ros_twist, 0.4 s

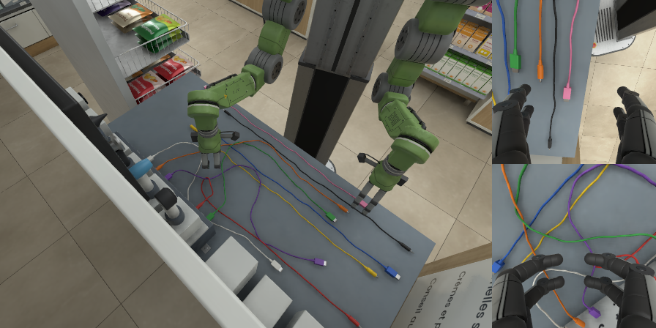R 437 -271 71, 0 0 -100, 91 42 0, 28, tips 18 -22 131, 18 22 130, -18 22 131, -18 -22 131. L 350 238 68, 0 0 -100, -96 26 0, 126, tips 18 74 147, 18 -74 147, -18 -74 147, -18 74 147. Base. Camera 835 13 821, -48 -20 -85, -39 92 1

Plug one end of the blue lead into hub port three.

right_twist: {linear: {x: -0.132, y: -0.078, z: 0.000}, angular: {x: -0.01, y: 0.00, z: -0.69}}
right_gripper: {position: 0.028}
right_thumb: {thumb_x: 0.000, thumb_y: 0.000, thumb_z: 0.000}
right_index: {index_x: 0.000, index_y: 0.000, index_z: 0.000}
right_middle: {middle_x: 0.000, middle_y: 0.000, middle_z: 0.000}
right_ring: {ring_x: 0.000, ring_y: 0.000, ring_z: 0.000}
left_twist: {linear: {x: 0.000, y: 0.000, z: 0.000}, angular: {x: 0.00, y: 0.00, z: 0.00}}
left_gripper: {position: 0.126}
left_thumb: {thumb_x: 0.000, thumb_y: 0.000, thumb_z: 0.000}
left_index: {index_x: 0.000, index_y: 0.000, index_z: 0.000}
left_middle: {middle_x: 0.000, middle_y: 0.000, middle_z: 0.000}
left_ring: {ring_x: 0.000, ring_y: 0.000, ring_z: 0.000}
cmd_vel: {linear: {x: 0.000, y: 0.000}, angular: {z: 0.000}}
